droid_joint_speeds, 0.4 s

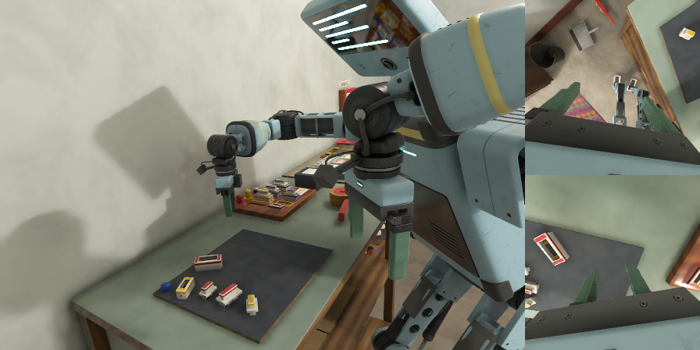R joints 113 53 -89 96 -92 89 -120, 529 -318 124, -1 0 -100, -30 -95 0, 46. L joints 8 133 32 133 126 -69 55, 346 259 267, 0 0 -100, 0 -100 0, 110. Torso joints 418. Base. Camera 571 672 539, -15 -94 -30, -98 18 -9

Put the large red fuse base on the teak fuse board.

[0.00, 0.01, 0.00, 0.00, 0.00, 0.00, -0.01, 0.59, 0.00, 0.01, 0.01, 0.00, 0.01, 0.00, 0.01, 0.00, 0.000, 0.082, 0.050, 0.417]
